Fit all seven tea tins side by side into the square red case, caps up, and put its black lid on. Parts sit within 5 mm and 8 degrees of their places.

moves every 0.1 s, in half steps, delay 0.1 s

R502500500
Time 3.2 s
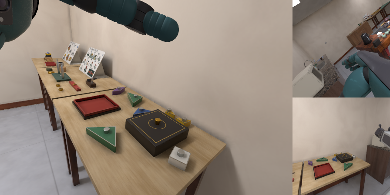C524 R496498264597524490490499401093t515490622i521603619m504605623r487605619l472601598e426496294

Rm500499500
Ri498500500m500485501r500493502l500498501
Ri496500500m500461494r500464501l501481507
Ri495500500m501442477r501442485l504457503
Rm502449466r503439464l509440482
Rm502471471r504462462l509452467
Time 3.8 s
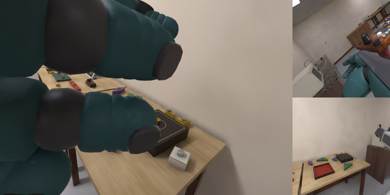C524 R496498264597524490490499401075t515490622i517603619m505555611r487558615l474570605e426496294

Rr503484472
Rm501497493l503493484
Rr500499494
R510498509496496499500t500504500i499497501l501499498
R524494522491490496500t500508500i499494502
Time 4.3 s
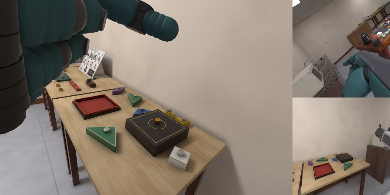C524 R496498264597524490490499401065t515490622i516603619m506537587r491532580l481533572e426496294

R530492540488484491500t500510500i499491503
R530490554482478488500t500511500i500490503
R530492565480474489500t500511500i500490502
R528496570480472489500t500511500i500489502
R525498576480470489500t500510500i500489501
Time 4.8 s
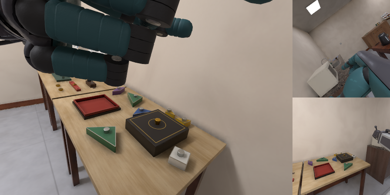C524 R504496279599515505508484402043t515506622i515589622m507536587r491532579l481532571e428500298

R522502581480468491500t500507500i500494501
R519508585479466493500t500506500i500496500
R517512586481466495500t500504500i500495500
R513518585482466498500t500504500i500497500
R508524588482466498500t500499500i500497500
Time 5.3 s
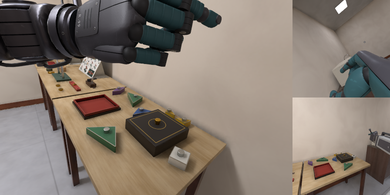C524 R509498303594512532535465413026t515516622i515579623m507536587r491532579l481532571e428507303

R503530589482466500500t500501500i500499500
R501534591481466502500t500498500
R496540585483466504500t500505499i500493500m500499499r500499498l501500498
R492546586482464508500t500500499i499500500m499500500r500500499l501500500
R486550583482466508500t500501500i500501500
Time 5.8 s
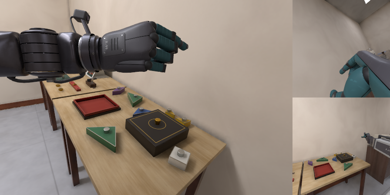C524 R508507328579521557559453435022t515518622i515574623m507536586r491531578l482532570e429513309

R483556580481468510500m500500501
R480562577481468512500
R476566575480468514500
R472570567480468514500
R469574562482470516500
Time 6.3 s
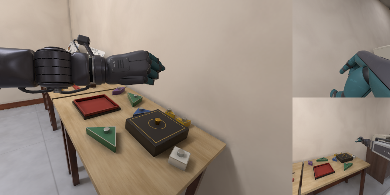C524 R501524351557540572579451464024t515518622i515577623m506536587r491532578l482532571e428519314

R466580558481472518500
R463582551479472518500
R458584546479472520500
R455582541480474522500
R455584534478476522500
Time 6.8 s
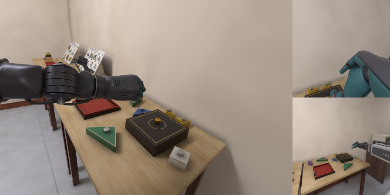C524 R489547366529560574592461495024t515518622i515577623m506536587r491532578l482532571e427527318

R454586530478478522500
R451586523478478522500
R448586519478478524500
R448584512478480524500
R447580506478482524500
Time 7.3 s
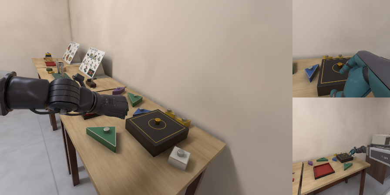C524 R474572372501577564596483520024t515518622i515577623m506536587r491532578l482532571e426535322

R452568501479486520500
R461554499482488516500
R478534499489492510500
hold
R500502500
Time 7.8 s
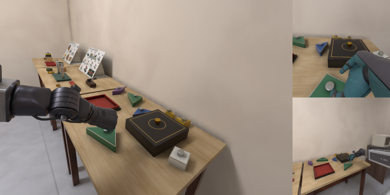C524 R463587372483584551595499531024t515518622i515577623m506536587r491532578l482532571e424541324

hold
hold
R502504509
R499514522
R497526528
R497538528
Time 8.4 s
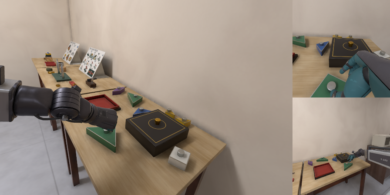C524 R462588375483584551595500532024t515518622i515577623m506536587r491532578l482532571e424542326

R497540520
R500536510t500501500i500499500
R501530502t500502500i500498500
R502522499t500507499i500492500m500500499r500499499l501500499
R500514498t500502500i500498500l501500500
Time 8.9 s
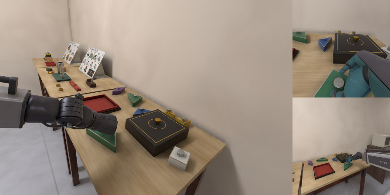C524 R462597379483584551595500532023t515518622i515576623m506536587r491532578l482532571e424550330

Rt500501500
hold
Rt500501500i500493499m500500501
Rt500504500i500490499
Rt500505500i500492499
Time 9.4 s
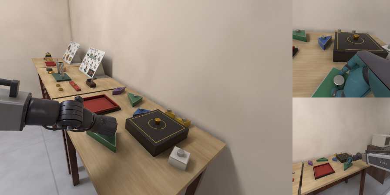C524 R461600379483584551595500532016t515522622i515569623m506536587r491531578l482532570e424551330

Ri500498500
Rt500504500i500504500
Rt500501500i500502500
Rt501509498i501493499m500500498r500500498l501500499
Rt501516495i502483497m500498496r500499496l501499497
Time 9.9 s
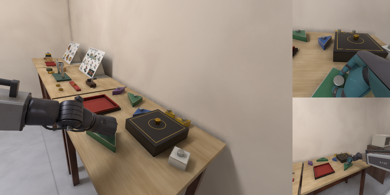C524 R461599379483584551595500532011t515526622i515567623m506536587r491531578l482532570e424551330

Rt502520493i503480495m500498496l502499496
Rm500498496r500499496l502499496
Rt502522492i503479494m500498496r500499496l502500496
Rm500498496r500499496l501500496
Rm500499496r500499496l501500496
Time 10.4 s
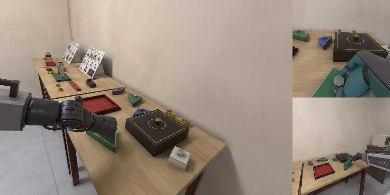C524 R461600379483584551595500532005t515528622i515564622m506533581r491530573l483531564e424551330

Rm500499496r500499496l501500496
Rm500499496r500499496l501500497
Rm500499496r500499496l500500497
Rm500499496r500500496
R504502499
Rm500500497r500500497l501501499
hold
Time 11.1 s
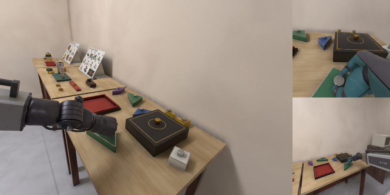C524 R462600379483584551595500532004t515528622i515564622m507531573r492528566l483531557e424551330

hold
R502486500m500501498r500501497
R500470502
R493450511500502502500
R485434521
R472430539500504500500
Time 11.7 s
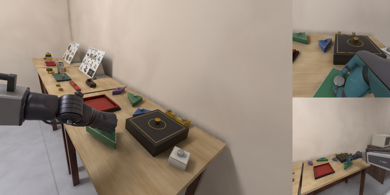C524 R461593380483584551595500531005t514529622i515564622m507533570r492529564l483531556e423546331

R460438556500508500500
R453450569500508500500
R448464574502508500500
R445478577502510500500
R445486577500510500500
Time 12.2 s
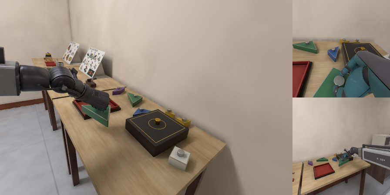C524 R450578396487585552597500525005t514529622i515564622m507533570r492529564l483531556e411534345

R442492579501510502500
R442498579501510502500
R444502579502510500500
R444504579502510500500t504522492
R442510579500510502500
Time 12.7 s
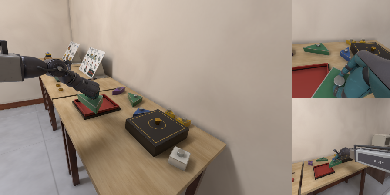C524 R434577418492585553599500515005t514529622i515564622m507533570r492529564l483531556e396533365

R445516577500510502500
R448524572501508502500
R454534563501506502500
R469540544500506500500
R485538521
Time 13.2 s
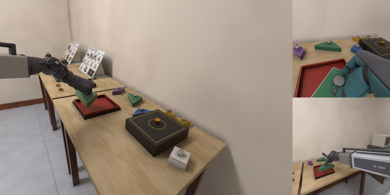C524 R419583439496585553600501506005t515529622i515564622m507533570r492529564l483531556e383538385

R494524507
hold
hold
hold
hold
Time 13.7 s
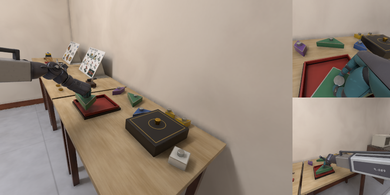C524 R416588442498585553600500504005t515529622i515564622m507533570r492529564l483531556e380542388

hold
R504502499
R504506499498500501500
R504508499
R504508499498502500500
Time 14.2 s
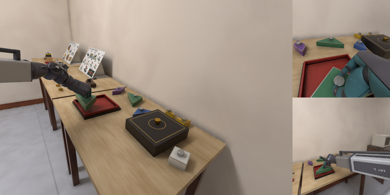C524 R417589442497585553600500504005t515529622i515564622m507533570r492529564l483531556e381543389

R504508499498502500500
R502508499
R502508499
R502508499
R502508499
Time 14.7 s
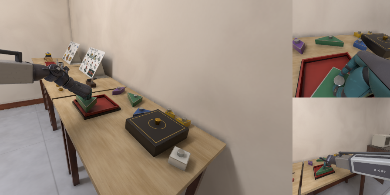C524 R417592442498586552600500504005t515529622i515564622m507533570r492529564l483531556e381545390

R500508498
R499508496
R499508496
R499508496
R499506498
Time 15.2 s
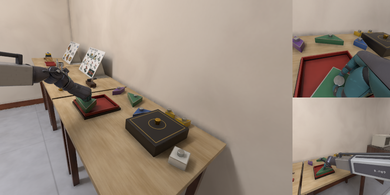C524 R417595442498586552600500504005t515529622i515564622m507533570r492529564l483531556e381547389

R499506498
R499508496
R501508496
R502506499
R502504499
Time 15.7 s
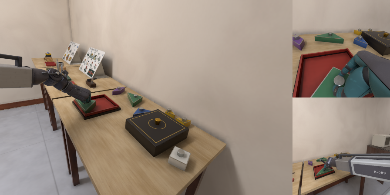C524 R416597441498586552600500504005t515529622i515564622m507533570r492529564l483531556e380549389

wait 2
Rt503517495i503484496r500500499
Rt501506499i501495499
Rt500499500i500501500r499500500l499500500
R502502500r499500500l499500500
Ri499500500r500500499l501500500
Rt500499500i499500500r501500500l501500500
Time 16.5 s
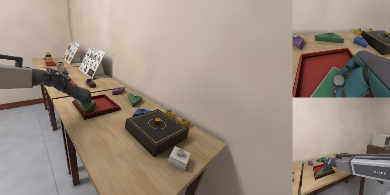C524 R416598441498586552600500504008t515527622i516566623m507533570r492529564l482531556e380550389

Rt500497499i500502500
Rt500493500i500507500m500500504r500500503l500500502
Rt500495500i500507500m500500507l500500508
Rm500502511r499501509l499500510
Rm500502507l499501510
Rt500501500m500501504r499501504
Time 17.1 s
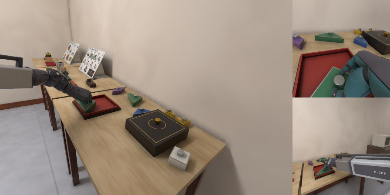C524 R416598441498586552600500504017t515521622i515573623m507533577r492529569l483531562e380550389

R502496499m500501503r500501503l500501502
R502482499m500501503r500501503l500501502
R506466501500498500500t500497500i500502500m500501503
R520448509500492500500t500496500i500503500m499501503r499501502l500500503
R541438518500486500500m499501503
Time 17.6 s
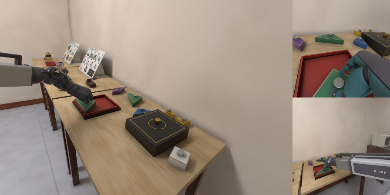C524 R416594441498586551600500504018t515521622i515574623m507535583r492531577l482533568e380546389

R566448532500476500500
R582470542500468500500
R575488538500472500500
R559496528502480500500
R534500514502488500500
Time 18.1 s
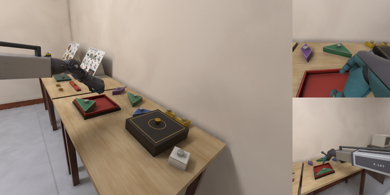C524 R432583450486586549597501526024t515518622i515577623m506536586r491531578l481532570e401537394

hold
hold
hold
B501500500
B507499500
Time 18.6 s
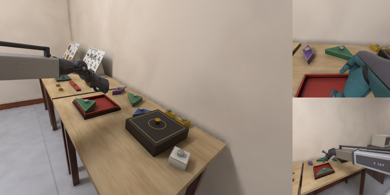C524 R436583452483586549595501531024t515518622i515577623m506536586r491531578l481532570e406538395

B519497500
B532496500
B543495500
R504502501500500500500 B550493500
B554493500
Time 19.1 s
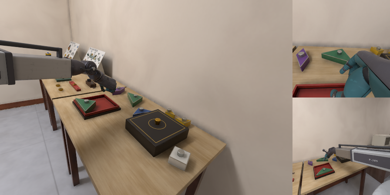C524 R448583457484586549595501531024t515518622i515577623m506536586r491531578l481532570e419538400

B554493500
B551493500
R500498498 B544494500
B533496500
B520498500
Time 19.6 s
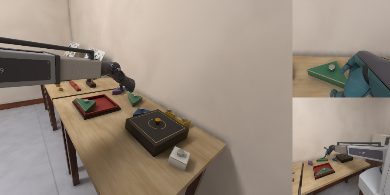C524 R473584466484586549595501531024t515518622i515577623m506536586r491531578l481532570e444538410

hold
hold
hold
hold
R513500507502494500500
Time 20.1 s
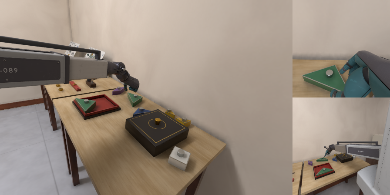C524 R479583469484586549595500531024t515518622i515577623m506536586r491531578l481532570e449538412

R521498515502488500500
R529500523504482501500
R536504531505478503500
R542512532505476503500
R540520532508476502500
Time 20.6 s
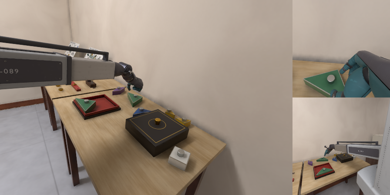C524 R485584474477584548590501543024t515518622i515577623m506536586r491531578l481532570e459539415

R530528521506482501500
R518530512504490501500
R507520504
hold
hold
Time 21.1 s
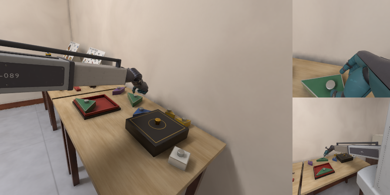C524 R491590479469582548583500555024t515518622i515577623m506536586r491531578l481532570e470546418

hold
hold
R496504509
R489512520
R488520524
R489526520
